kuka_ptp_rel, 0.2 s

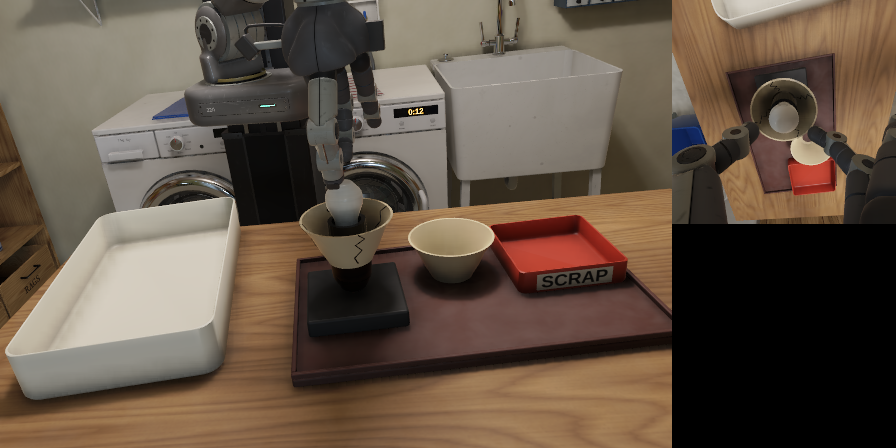R joints -57 46 -47 74 8 87 165, 621 324 227, 0 0 -100, -100 0 0, 60, tips 0 -43 176, 30 123 159, 0 40 178, -30 123 159. Torso joints 789. Camera 1251 457 440, -88 -21 -42, -17 98 -11

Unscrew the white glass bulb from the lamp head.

PTP_REL {A1 -1.15, A2 1.87, A3 -1.83, A4 1.26, A5 3.26, A6 -1.64, A7 -0.94}
GRIP(60.3)
